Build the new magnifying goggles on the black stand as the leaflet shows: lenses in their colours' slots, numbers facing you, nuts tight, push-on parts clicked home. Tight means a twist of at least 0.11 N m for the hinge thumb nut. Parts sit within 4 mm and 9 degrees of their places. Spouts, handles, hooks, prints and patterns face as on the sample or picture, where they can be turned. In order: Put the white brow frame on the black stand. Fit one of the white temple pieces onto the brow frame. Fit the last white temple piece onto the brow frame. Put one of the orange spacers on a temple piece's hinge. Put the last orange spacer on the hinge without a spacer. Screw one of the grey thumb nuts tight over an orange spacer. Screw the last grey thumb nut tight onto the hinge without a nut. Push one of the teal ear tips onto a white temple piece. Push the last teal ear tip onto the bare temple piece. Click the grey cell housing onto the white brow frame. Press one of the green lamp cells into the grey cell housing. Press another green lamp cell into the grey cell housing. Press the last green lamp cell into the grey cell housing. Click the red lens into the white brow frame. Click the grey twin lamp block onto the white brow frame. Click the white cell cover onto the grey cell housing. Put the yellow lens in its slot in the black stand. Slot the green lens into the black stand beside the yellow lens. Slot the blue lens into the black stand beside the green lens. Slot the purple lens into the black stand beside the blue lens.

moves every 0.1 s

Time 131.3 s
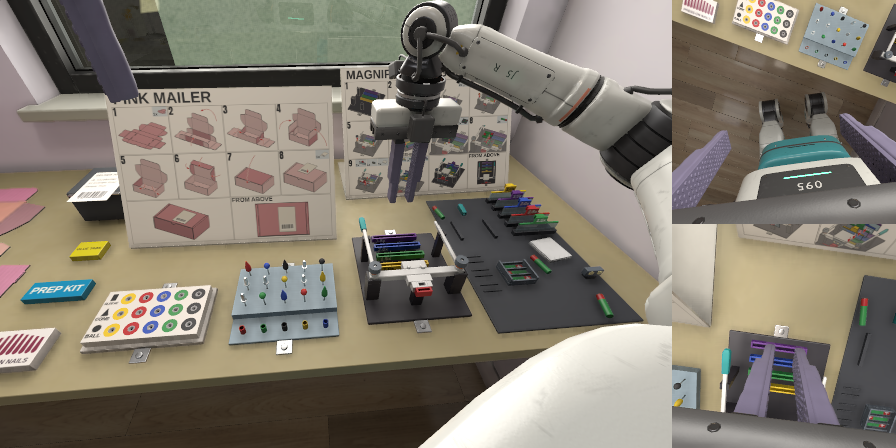C541 R532582365499600499600501508021e591538324 L462511273500600500584500555128e426470213 E467540

R546500522
R546500523500501499500
R546500523500501499500
R545501522
R544506521501502499500
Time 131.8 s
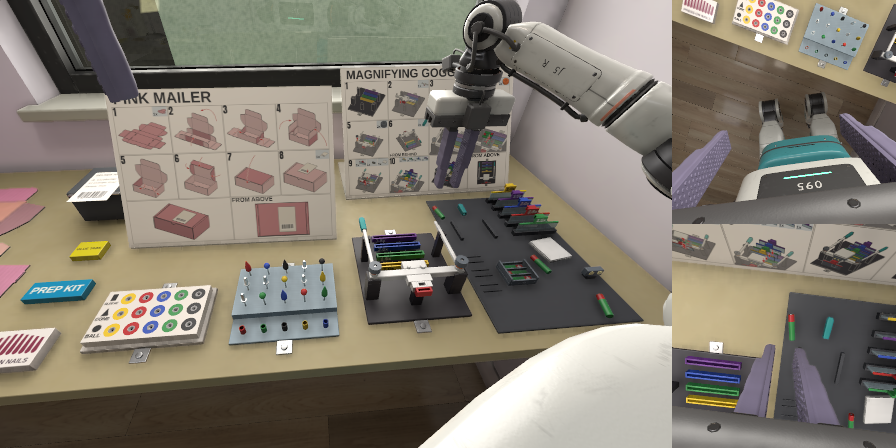C541 R557582377499600499600501506021e599538319 L461511273500600500584500555128e425470213 E467540

R540515520
R529527515
R517534509
R507530504
R501520501
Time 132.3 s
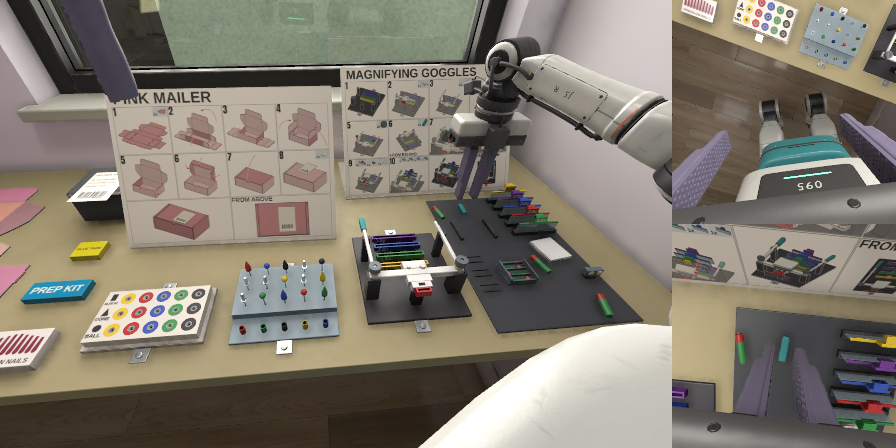C541 R571596384500600500600500505021e602541317 L461511273500600500584500555128e425470213 E467540

R500510500
hold
hold
hold
R499506500500502500500
R500512500500503500500
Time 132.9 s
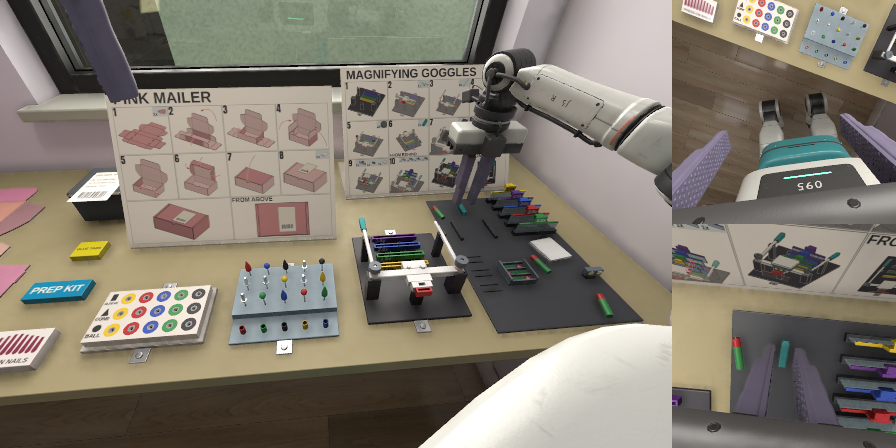C541 R571599384500600500600500504021e602541317 L462511273500600500584500555128e426470213 E467540

R500513500500503500500
R500510500
R500506500
hold
hold
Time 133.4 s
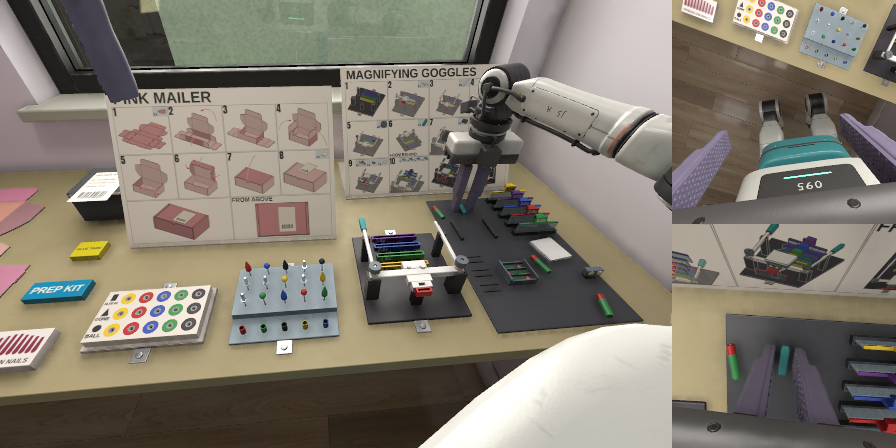C541 R571604384500600500600500501021e603542316 L462511273500600500584500555128e426470213 E467540

R500500500500500500478
hold
hold
hold
hold
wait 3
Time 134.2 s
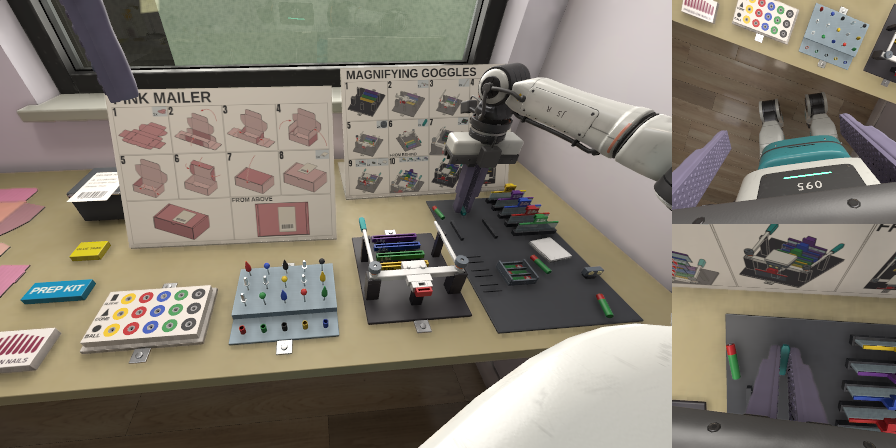C541 R571604384500600500600500501009e603542316 L462511273500600500584500555128e426470213 E467540

R499493500
R499484500
R496474497500499500500
R492468493e499491501 Le500500499
R481471484500498500500
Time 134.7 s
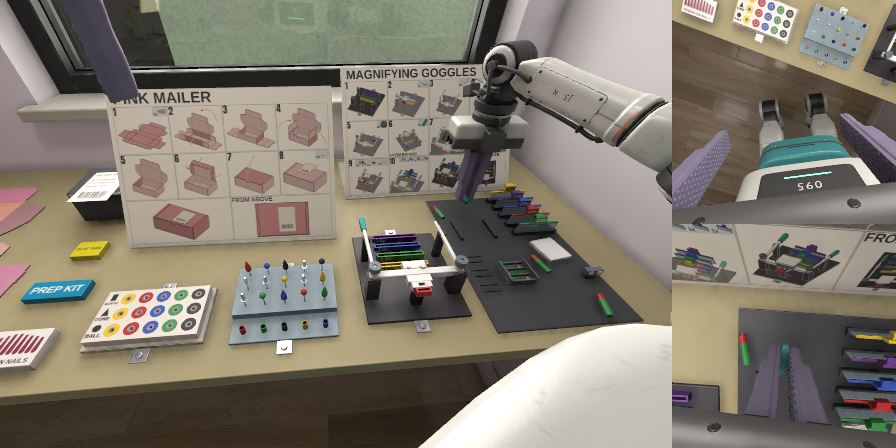C541 R569594383500600501600500502009e602540317 L461511273500600500584500555128e426470213 E467540

R471479476
R466490471499497500500
R464497471499497500500
R466500472499497500500
R470502474
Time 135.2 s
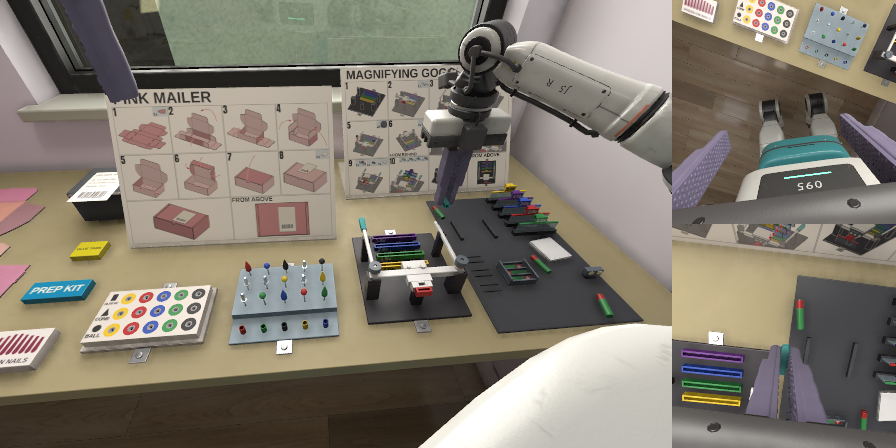C541 R552588368501600501600499507009e602539316 L462511273500600500584500555128e426470213 E467540

R479505482499498501500
R488507491
R496505497
R499502499
hold
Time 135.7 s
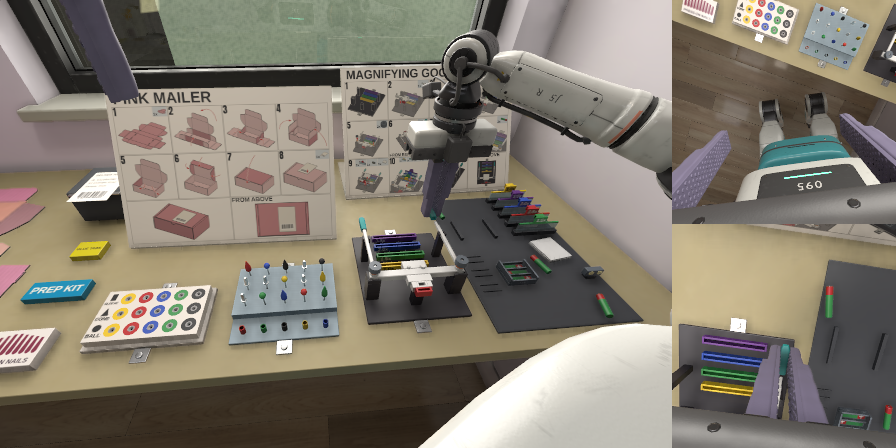C541 R545590363500600500600500509009e602540317 L462511273500600500584500555128e426470213 E467540

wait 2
R501501500
R501502499500499499500
R500502497
R500501496
R501500495
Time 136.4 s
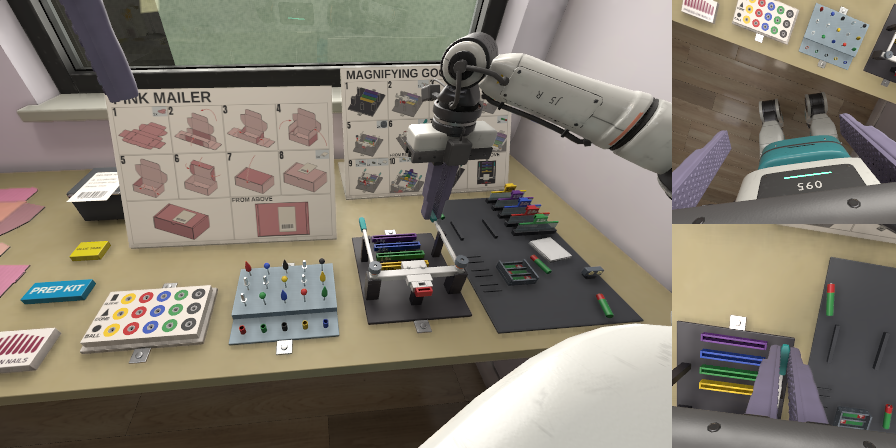C541 R546591362501600500600499510009e602540317 L461511273500600500584500555128e426470213 E467540

R500500495
R500500495
R500500494
R500500493
R500500493
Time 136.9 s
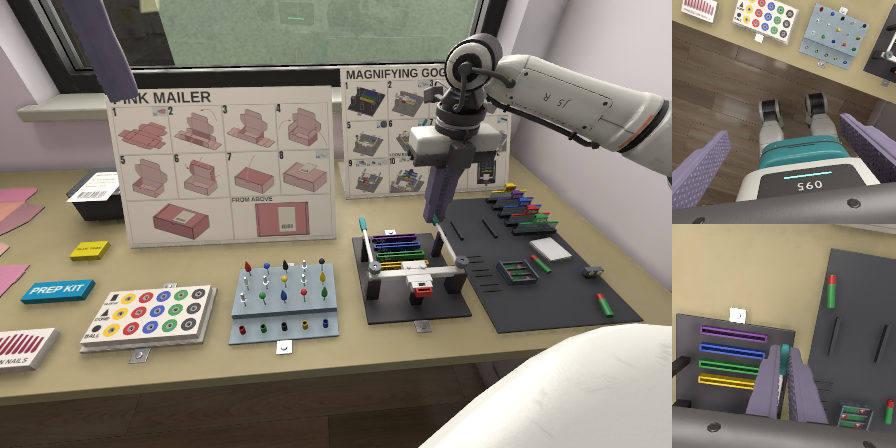C541 R546591359501600501600499510009e604540315 L461511273500600500584500555128e426470213 E467540

R500500493
R500500492
R500500491
R500500493
R500501493
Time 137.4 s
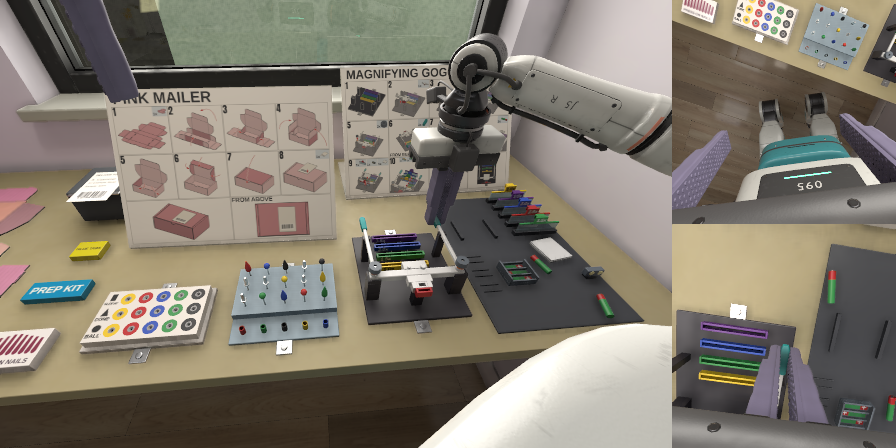C541 R546591358501600502600499509009e605540314 L462511273500600500584500555128e426470212 E467540

R500501493498499500500
hold
hold
R500501497
R499501501498500500510
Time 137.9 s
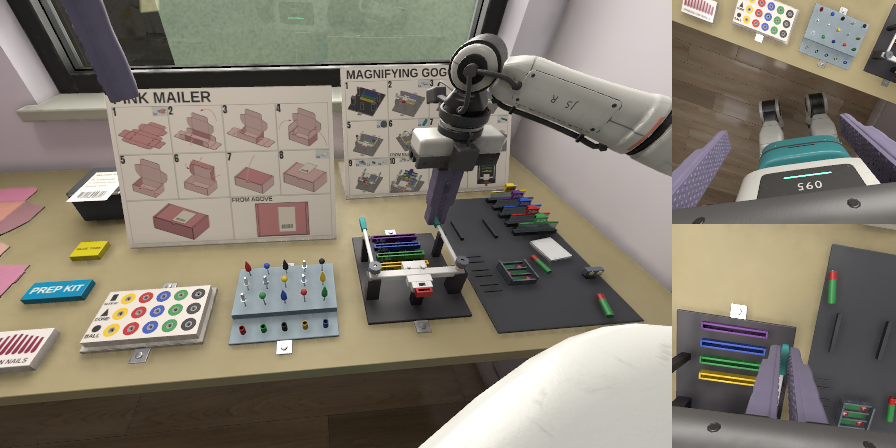C541 R546591358501600501600499510009e605540314 L462511273500600500584500555128e426470213 E467540

R499501501498500500508
hold
R500500501
hold
hold
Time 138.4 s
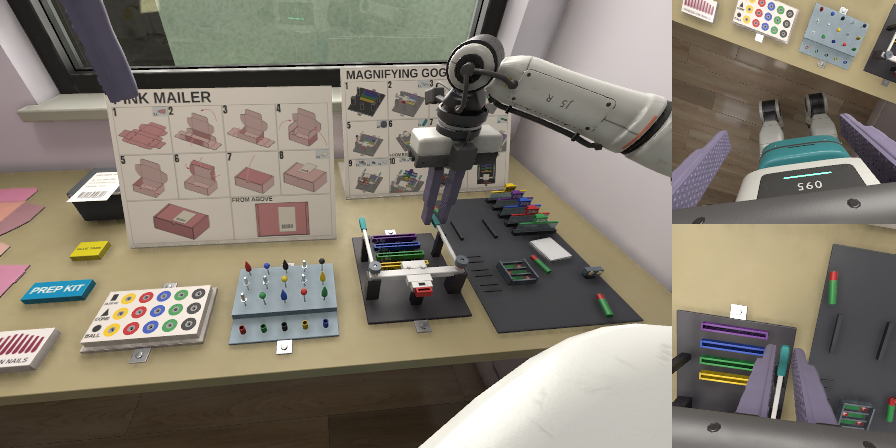C541 R546591358501600500600499510019e604540315 L462511273500600500584500555128e426470213 E467540

hold
hold
hold
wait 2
R500493500
R502485499501500500540
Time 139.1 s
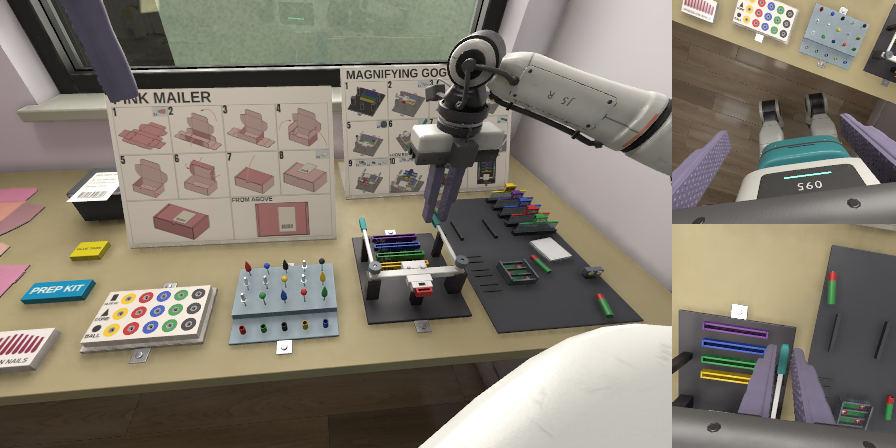C541 R546590358501600500600499510017e604540315 L462511273500600500584500555128e426470213 E467540

R511480494501500500540
R522480487500500500540
R532486480499500500532
R538495475
R541500474
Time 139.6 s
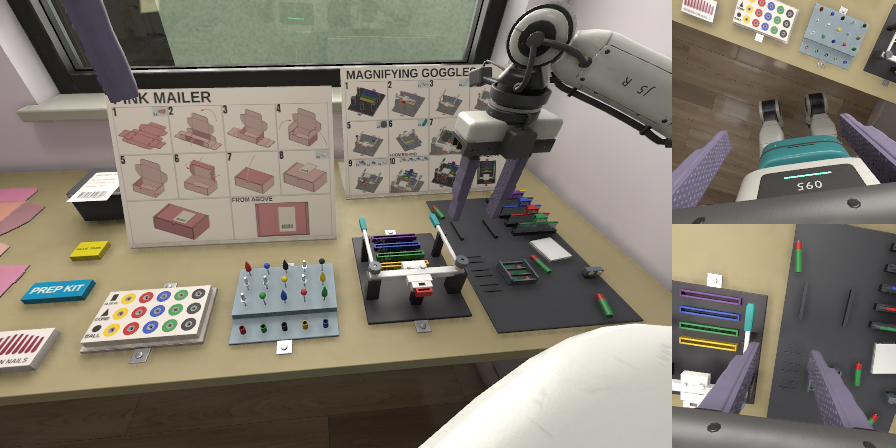C541 R561582349500600501600500510057e614538305 L462511273500600500584500555128e426470213 E467540

R541502473
R539507474500501500500e524503458
R536513477e520505459
R526524484
R515532490499500500500
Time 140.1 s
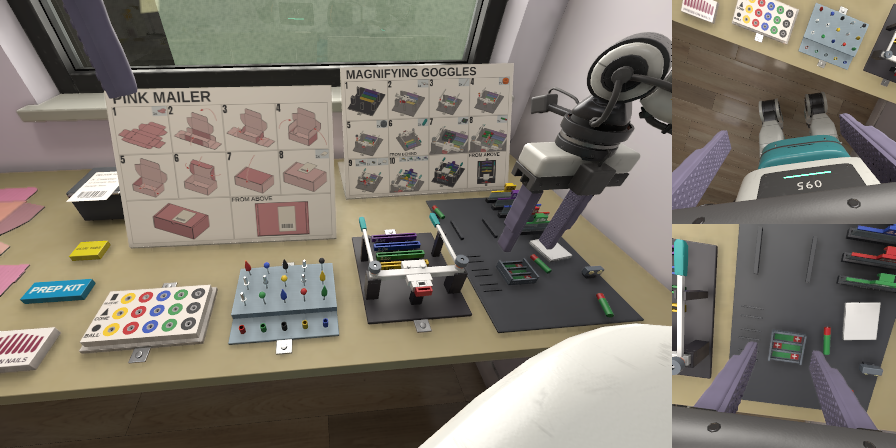C541 R579590337500600501600500509062e626539282 L462510273500600500584500555128e426470213 E467540

R506529495
R502519499
R500509500
hold
hold
hold
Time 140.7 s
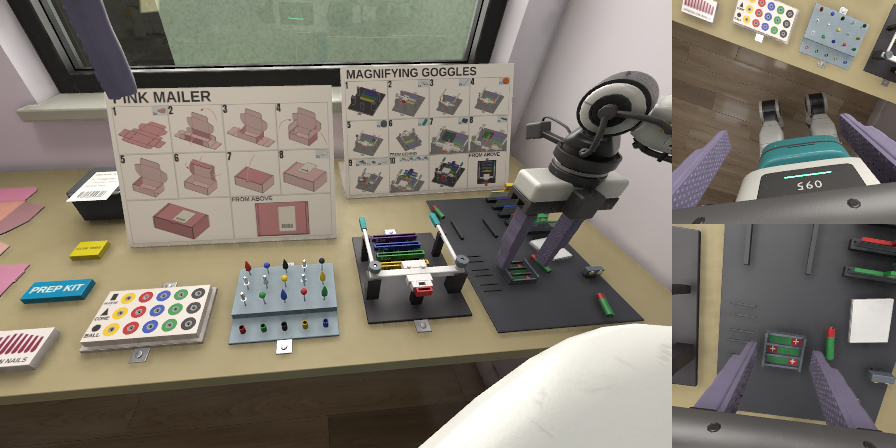C541 R580597337500600500600500509062e627538279 L461511273500600500584500555128e426470213 E467540

R500507500
R500513500
R500514500
R500512500
R500507500
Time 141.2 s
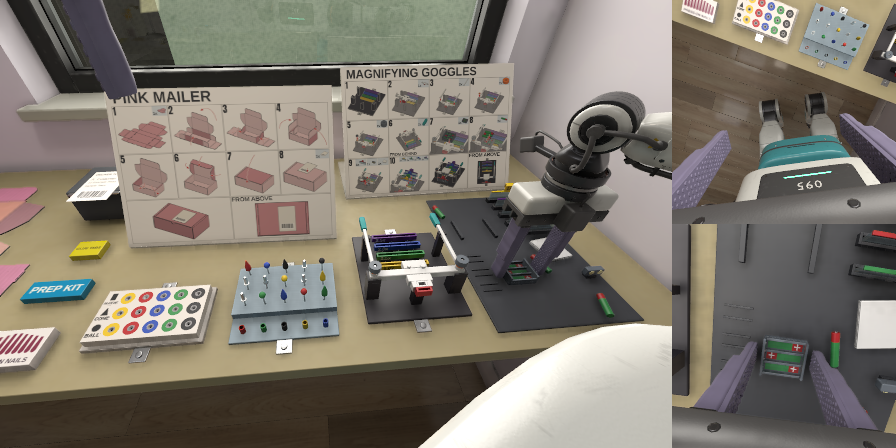C541 R580603337500600500600500509062e627537278 L462511273500600500584500555128e426470213 E467540

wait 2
R500500500500500500460
R500500500500500500460
R500500500500500500460
hold
R500500500500500500460
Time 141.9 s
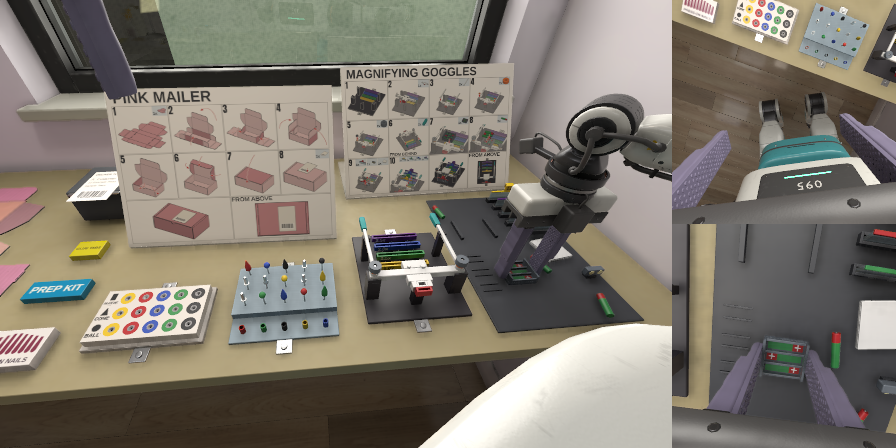C541 R580603337500600500600500509049e627537278 L462511273500600500584500555128e426470213 E467540

R500500500500500500490
R500500500500500500490
R500500500500500500490
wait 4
R500491500
R500481500e500504502
R500470500e498505504
R497462500
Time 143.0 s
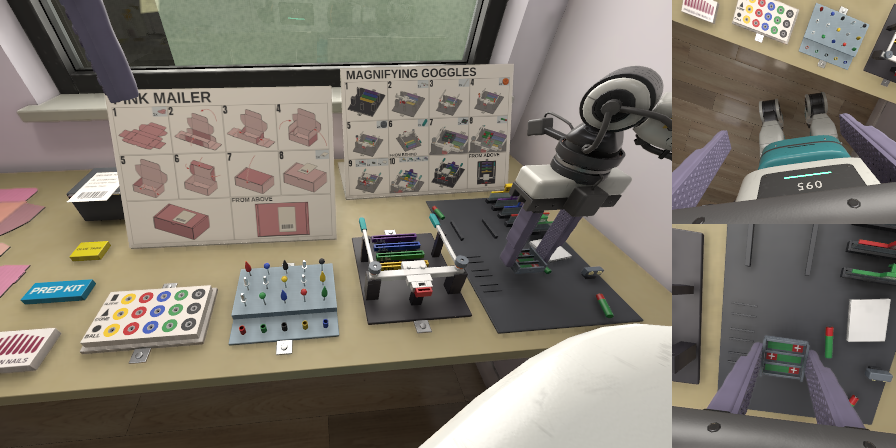C541 R580593337500600501600500509049e627539279 L462511273500600500584500555128e426470213 E467540

R488459498
R477461496
R463474494
R453488493
R448497492
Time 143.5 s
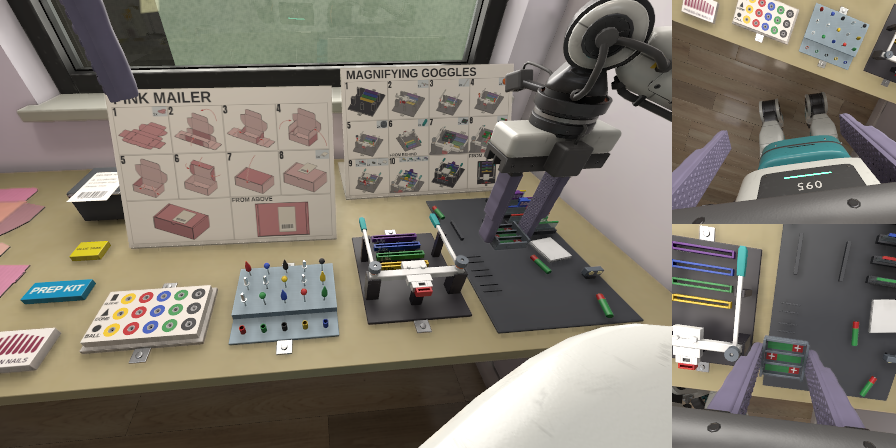C541 R562579334501600500600499509049e621538293 L462511273500600500584500555128e426470213 E467540

R447500492
R447501492
R449502492
R454508492
R462515494e475499522
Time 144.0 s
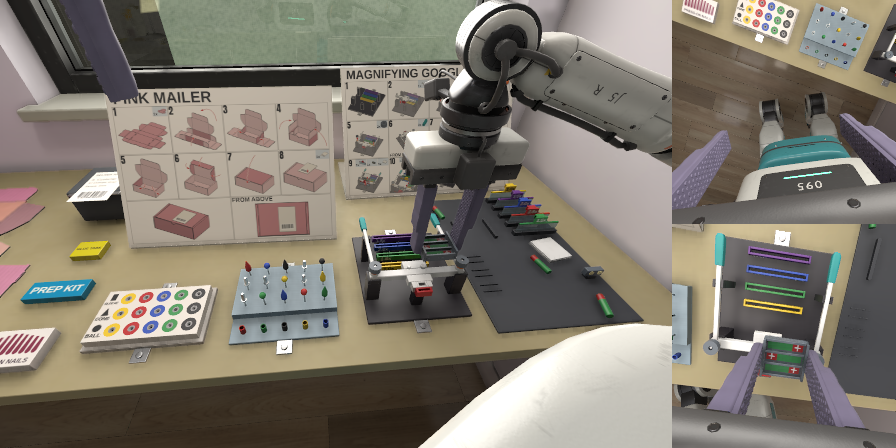C541 R535581329501600500600499509049e605538314 L462511273500600500584500555128e426470213 E467540

R478518497
R492516499
R499510500
R501504500
hold
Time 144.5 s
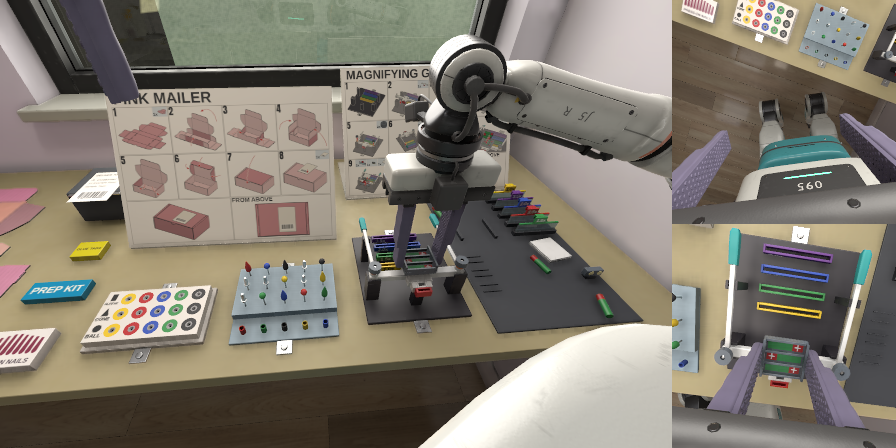C541 R531587329500600500600500509049e603539316 L462511273500600500584500555128e426470213 E467540

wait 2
R500501500
R500503500
R500504500
R500504500
R500504500
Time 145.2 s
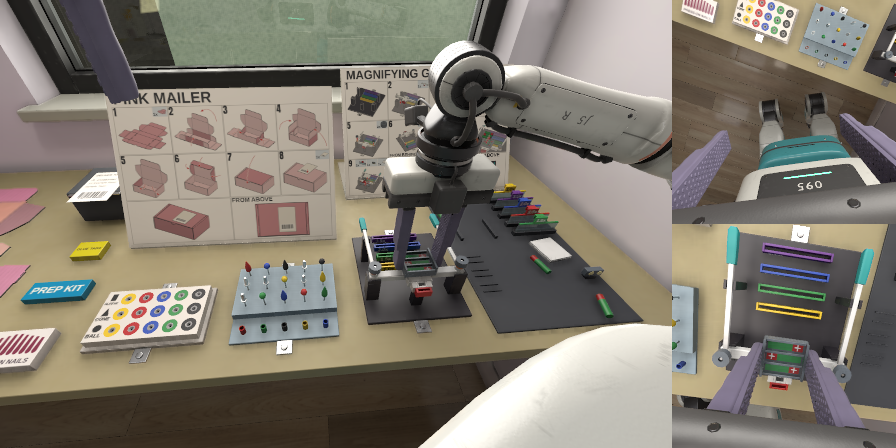C541 R531589329500600500600500509049e603539316 L461511273500600500584500555128e426470213 E467540

R500505500
R500506499
R500508499
R500509500
R500512500
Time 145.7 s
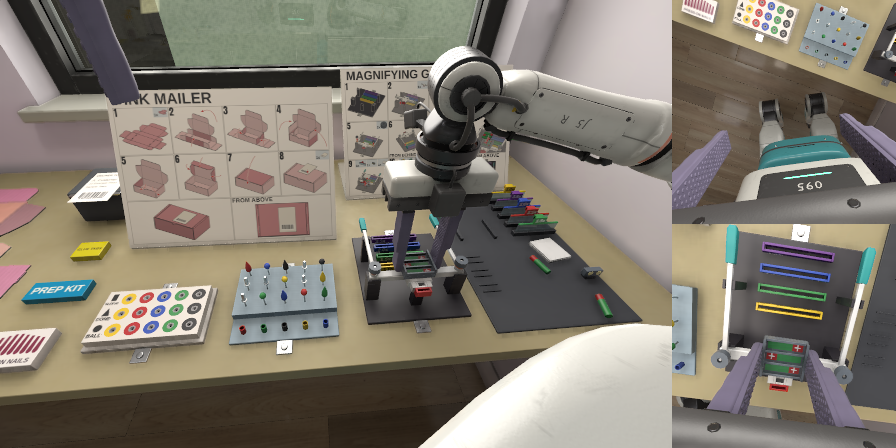C540 R531590329500600500600500509049e603539316 L462511273500600500584500555128e426470213 E467540

R500514500
R500516500
hold
R500501501
hold
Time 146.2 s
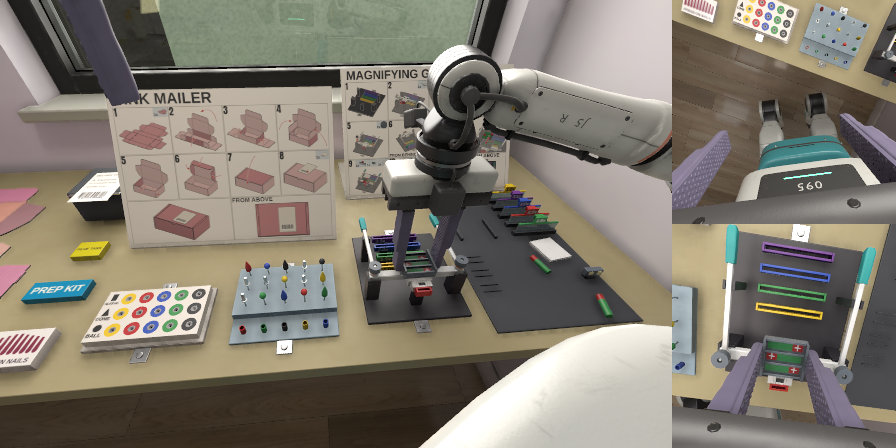C541 R531589329500600500600500509049e603539316 L461511273500600500584500555128e425470212 E467540

R500502500
hold
hold
hold
R500500500
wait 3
R500500500500500500510
R500500500500500500509
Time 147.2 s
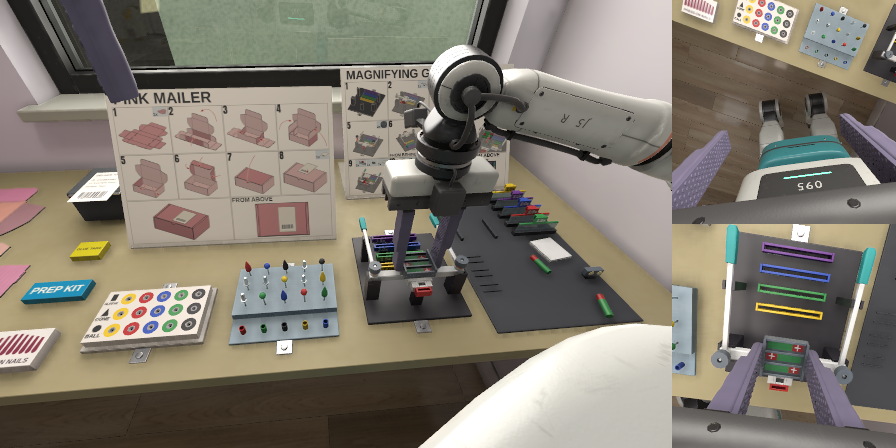C541 R531589329500600500600500509049e603539316 L462511273500600500584500555128e426470213 E467540

hold
hold
hold
hold
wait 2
R500492500
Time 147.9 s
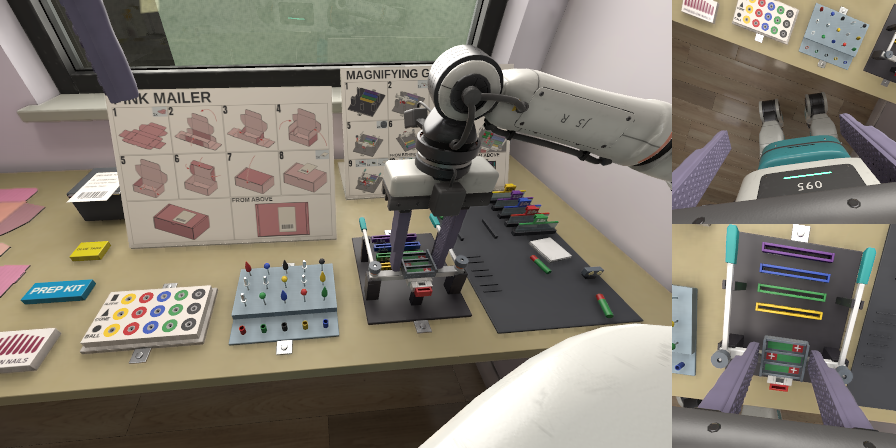C541 R531589329500600500600500509058e603539316 L461511273500600500584500555128e426470213 E467540

R502484503500499500500
R508480516500498500500
R514481529500497500500
R520488540500496500500
R523496546500496499500
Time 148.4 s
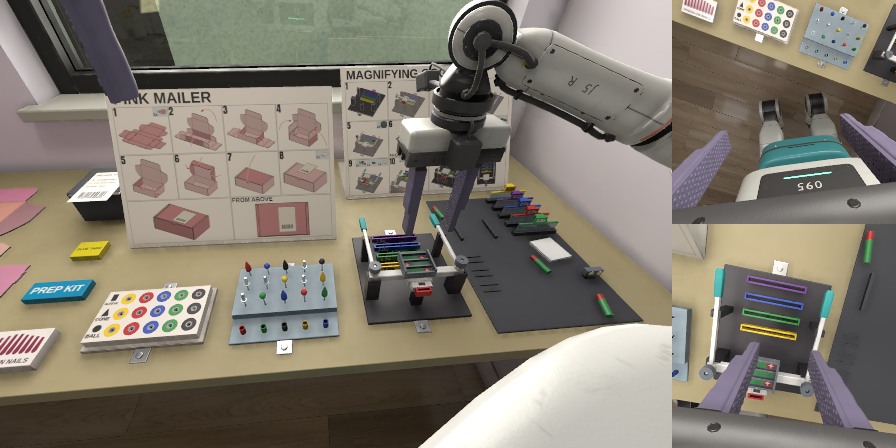C541 R537581340500600500599500513058e603538316 L462511273500600500584500555128e426470213 E467540

R524501548500496499500
R524501548501495500462
R525501548501495500500
R524502549501495499500
R523507548501496499500
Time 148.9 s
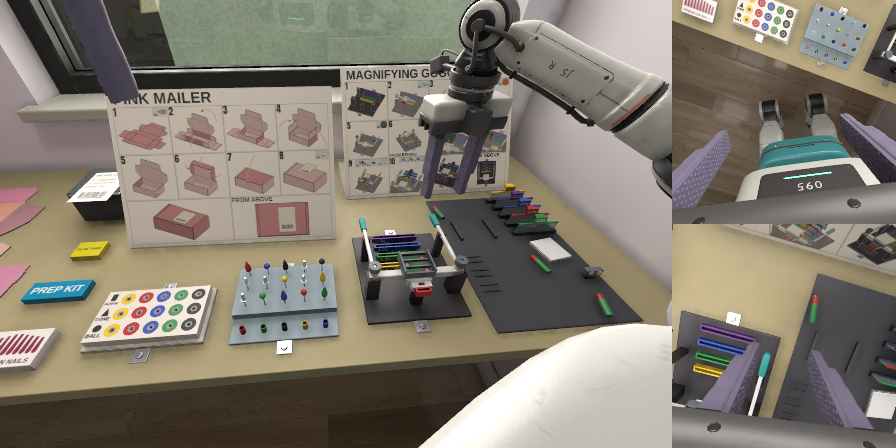C541 R551581369500600499597501523047e601539318 L462511273500600500584500555128e426470213 E467540

R521515543502496499500
R516529531502497499500
R509539518
R504535508
R502523503
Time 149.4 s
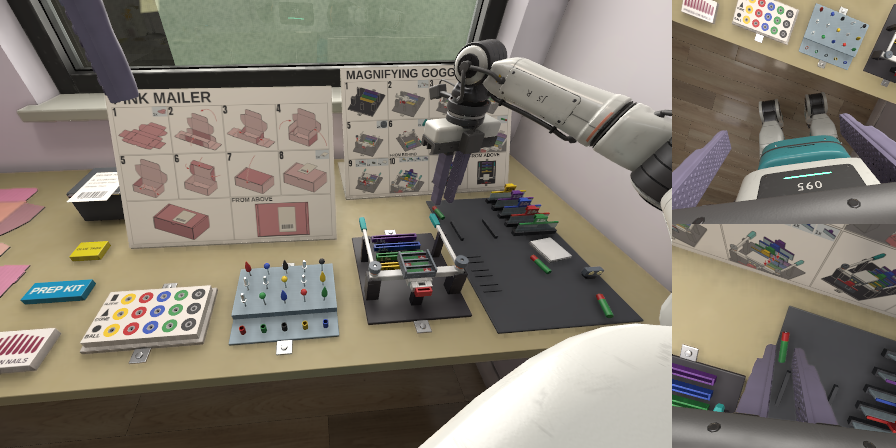C541 R557596381500600500597500526020e598542320 L461511273500600500584500555128e426470213 E467540

R500511501
hold
hold
hold
R500506500
R500512500
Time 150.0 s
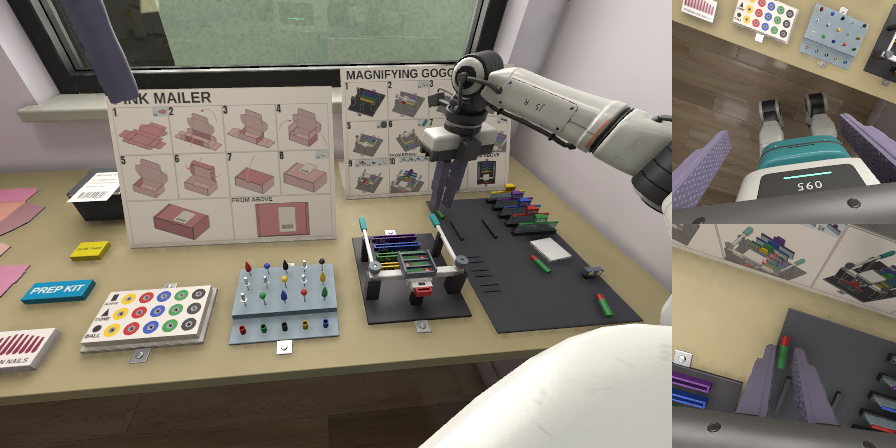C541 R557600381501600500597499526020e599543319 L462511273500600500584500555128e426470213 E467540

R500513499
R500510499e502499499
R500506500e501496500
Re501497499
hold
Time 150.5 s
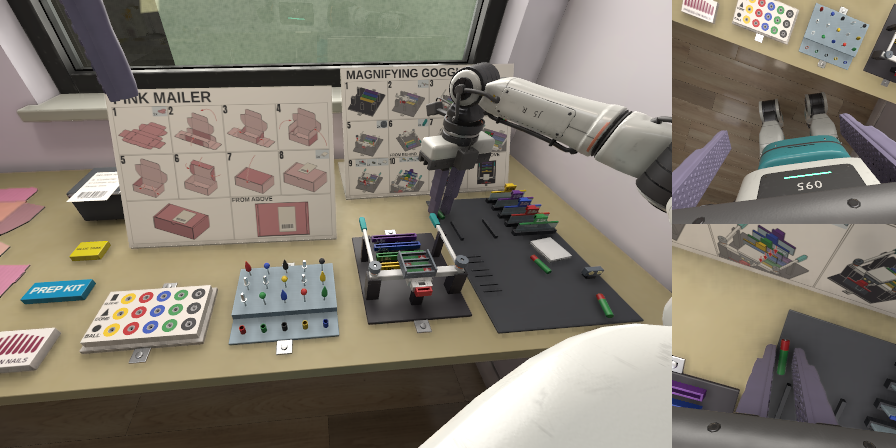C541 R557603381501600500597499526020e599542319 L462511273500600500584500555128e426470213 E467540

R499500500500500501480
hold
R500500500
hold
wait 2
R500491500
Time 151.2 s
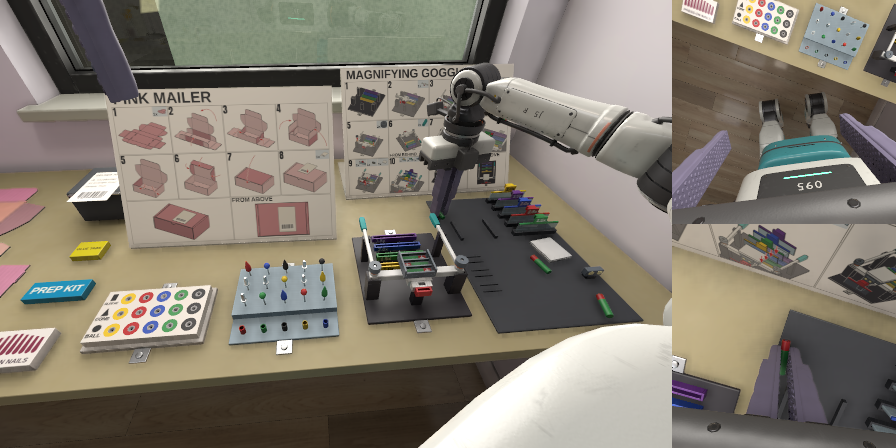C541 R557604381500600500597500526009e599542319 L462511273500600500584500555128e426470213 E467540

R500481500
R500469499
R499461497500502499500
R494459486500512499500
R488464474499523500500
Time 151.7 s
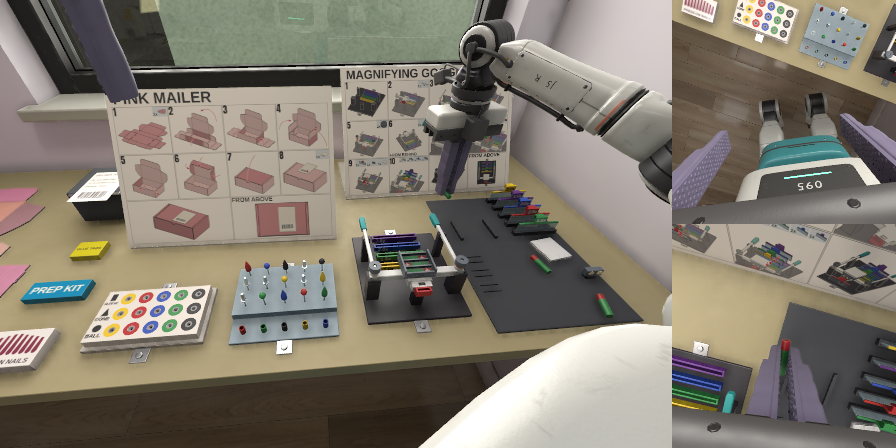C541 R556587378500600501598500518009e599539319 L461511273500600500584500555128e426470213 E467540

R484477464499532500500
R481491457499538500500
R479499454499541501500
R479501453499542501500
R479501453499542501500
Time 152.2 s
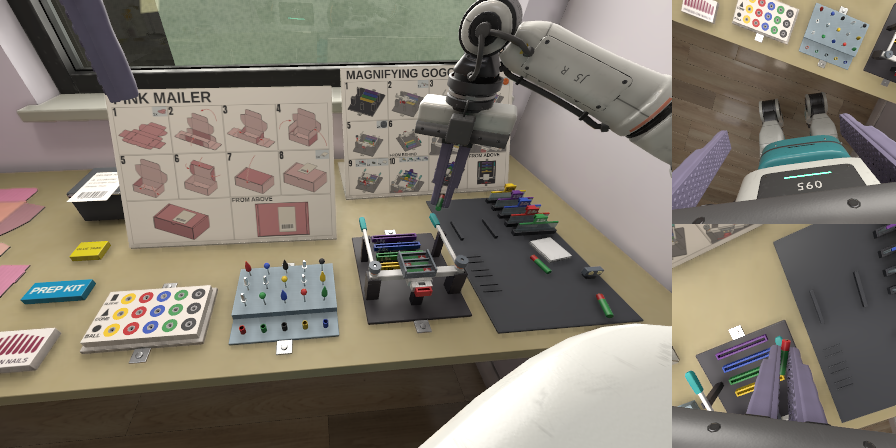C541 R547580358500600501590500457009e604538315 L461511273500600500584500555128e426470213 E467540

R479501454499541501500
R479501454499541501500
R479501454499541501500
R480501458499537501500
R483503465499531501500
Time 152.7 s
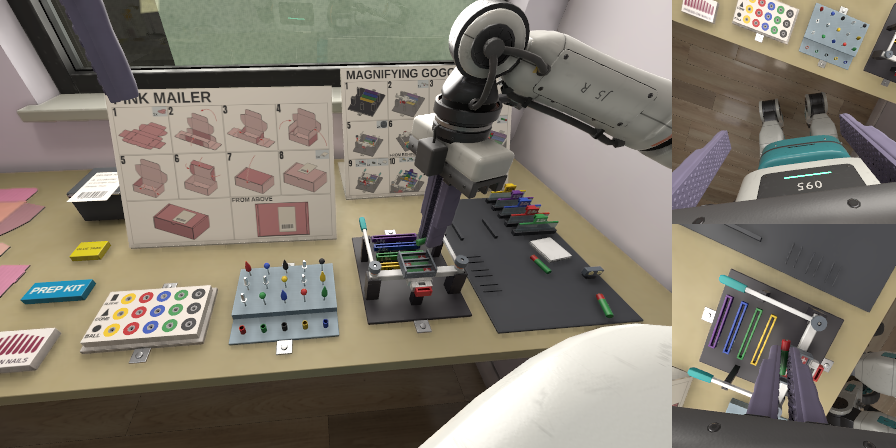C541 R535580332501600502529501404009e604538315 L462511273500600500584500555128e426470213 E467540

R489508477499520501500
R494511488499510501500
R498508496499504500500
hold
R500501500
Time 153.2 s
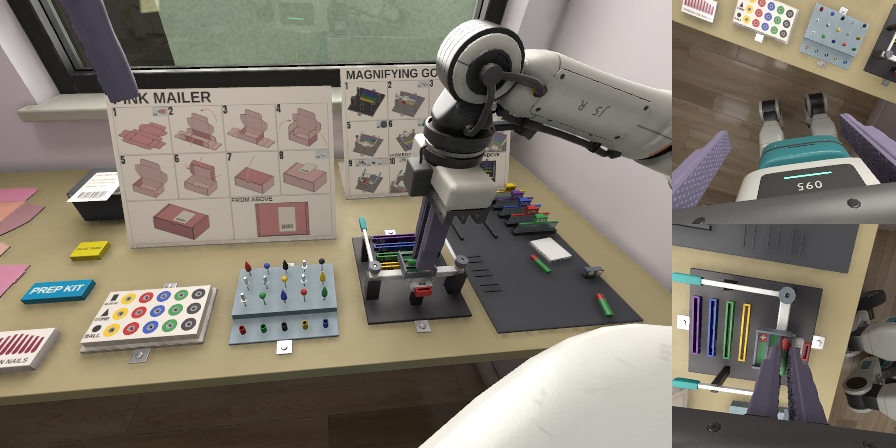C541 R532584325501600501509501400009e603539316 L462511273500600500584500555128e426470213 E467540

hold
hold
R500502501
R500504501
R500504500
R500503500
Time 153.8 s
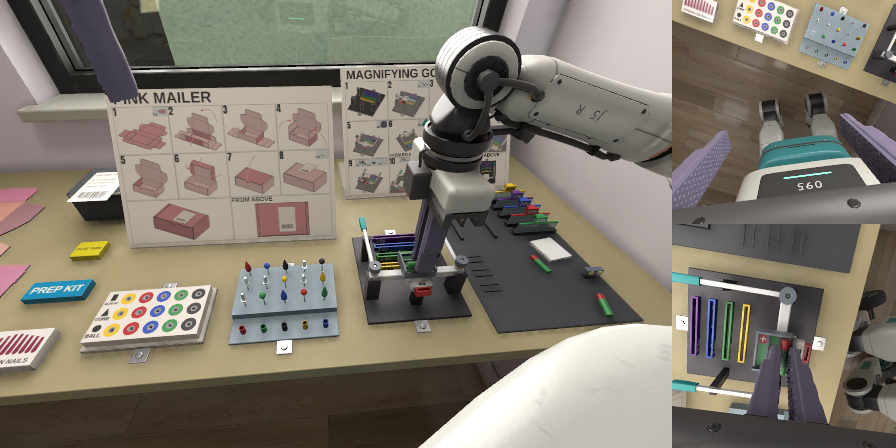C541 R532585325501600501510500400009e603539316 L462511273500600500584500555128e426470213 E467540

R500504500
R500505500
hold
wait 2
R500500500
hold
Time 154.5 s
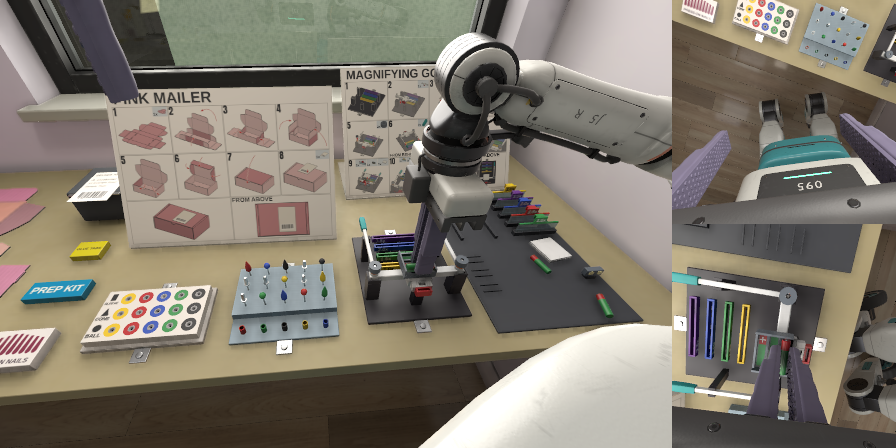C541 R532586325501600501510501400009e603539316 L462511273500600500584500555128e426470213 E467540

hold
hold
R500500500500500500510
R500500500500500500509
hold
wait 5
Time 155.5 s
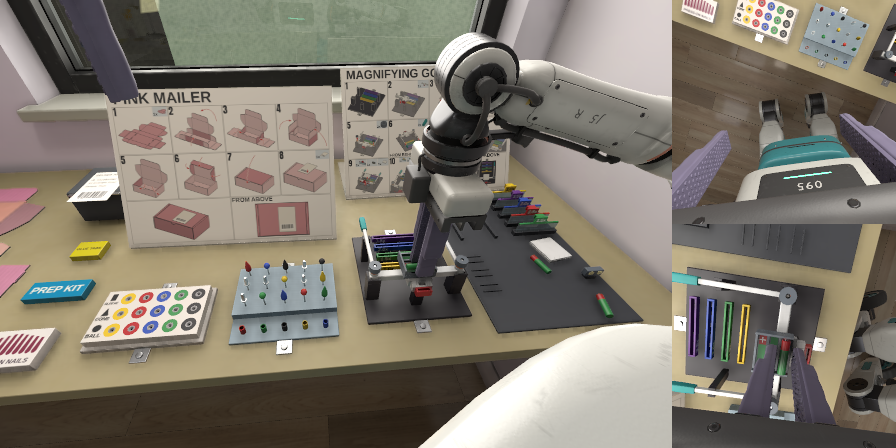C541 R532586325501600501510501400018e603539316 L462511273500600500584500555128e426470213 E467540

R500498500
R499496500
R499495500
R500494500
hold
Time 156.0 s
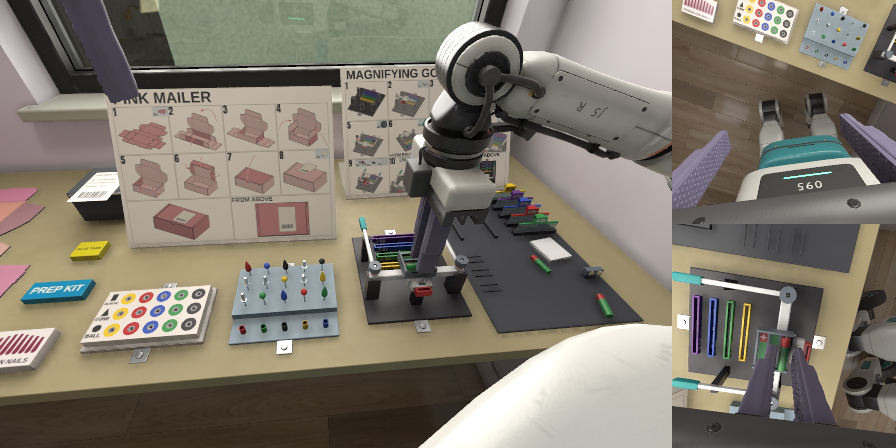C541 R532584325501600501510501400018e603539316 L462511273500600500584500555128e426470213 E467540

hold
hold
R500500500500500500482
hold
hold
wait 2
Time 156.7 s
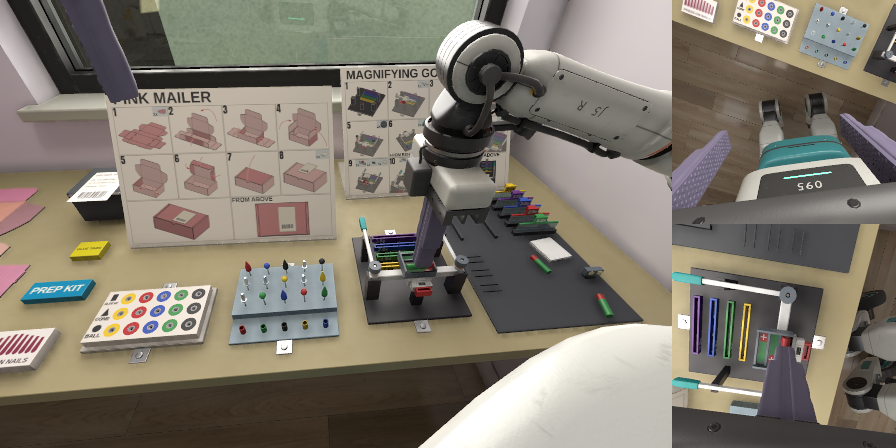C541 R532584325501600501510501400000e603539316 L462511273500600500584500555128e426470213 E467540

hold
R500502500
R500506500
R500509500
R501510500
R501512499499500500500
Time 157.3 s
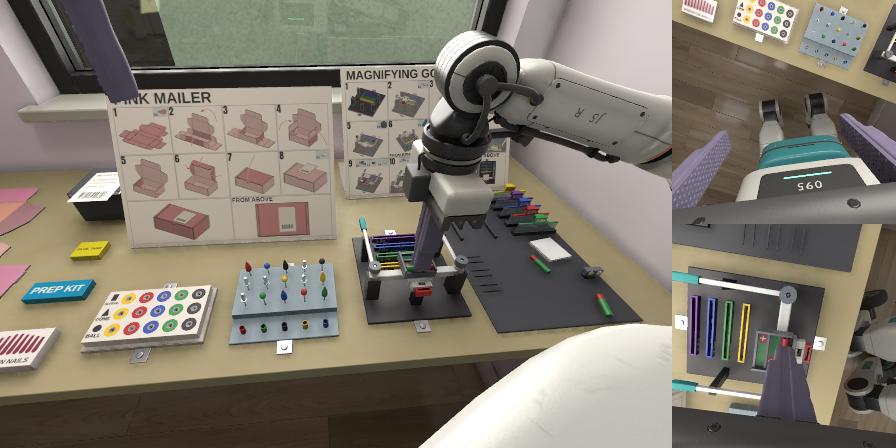C540 R532586325500600501509501400000e603539316 L462511273500600500584500555128e426470213 E467540

R501512499
R501515499
R502519499
R502521499
hold
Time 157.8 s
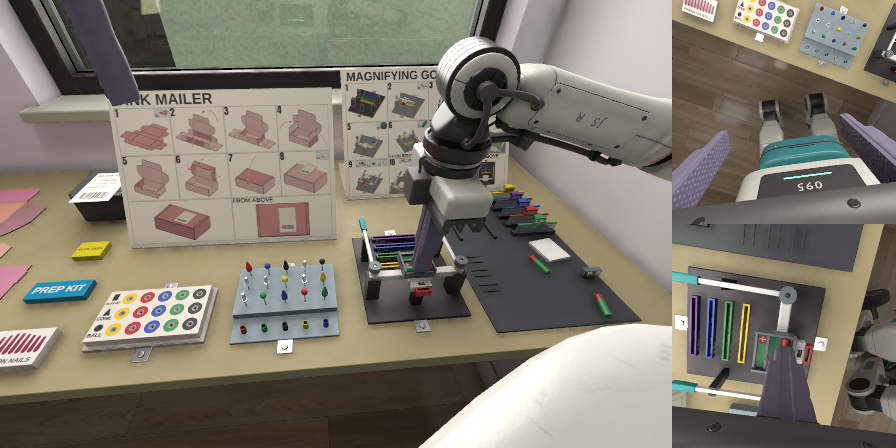C540 R532587326500600502509502400000e604540316 L462511273500600501584500555128e426470214 E467540

hold
R501514499
R501506500
R502495500499499500500
R506484500500497500520
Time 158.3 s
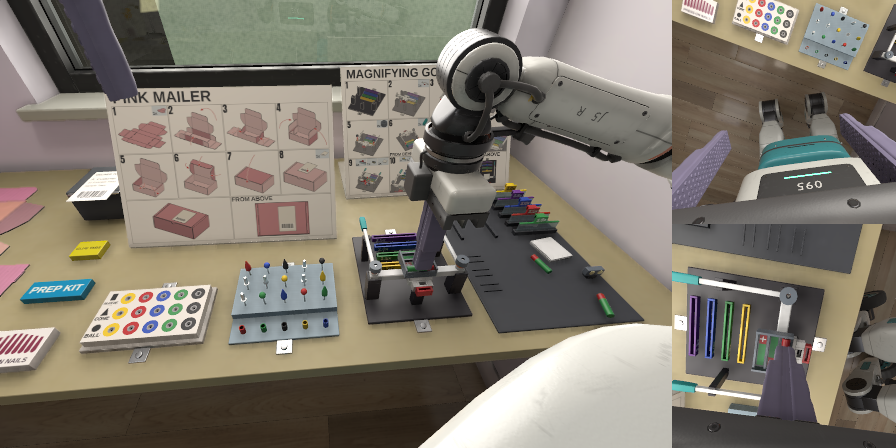C541 R532585325500600501511501401000e603539316 L461511273500600500584500555128e426470213 E467540

R521483498500491500500
R537491497500483500500
R547497497500479500500
R549499497500478500500
R549500496499477499500
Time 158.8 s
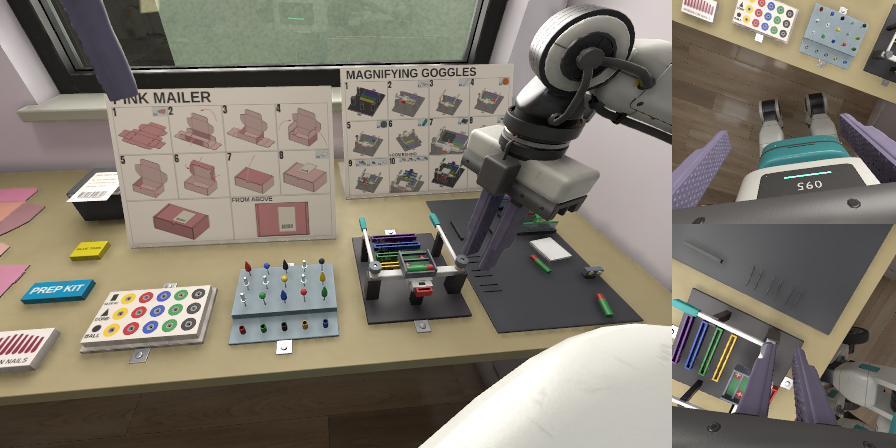C541 R551581324499600501539501408020e618537298 L462511273500600500584500555128e426470213 E467540

R549501496499477499500e525500452
R550501496500477500500e521501448
R550500496500476500500e516492447
R549500496500476499500e511483448
R549500497500477499500e505476451
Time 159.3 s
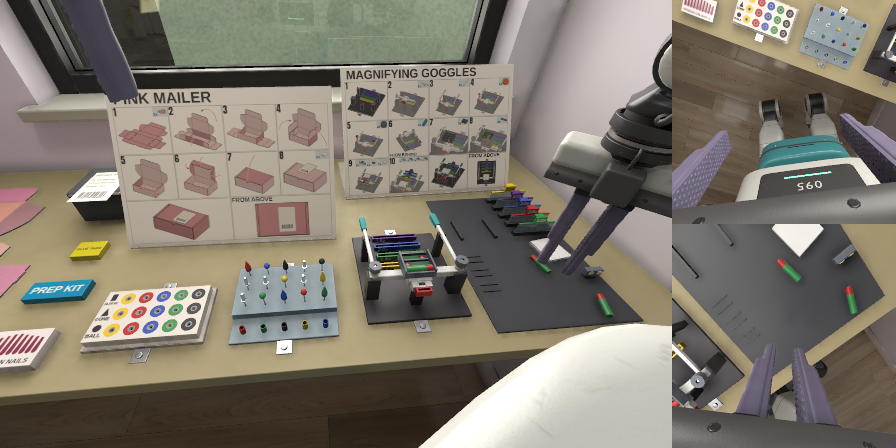C541 R581581322499600500577501437020e629534269 L461511273500600500584500555128e426470213 E467540

R550500497500477499500e502481455
R550501497500477499500
R547509497500478499500
R542519497500480499500
R529529498500486499500
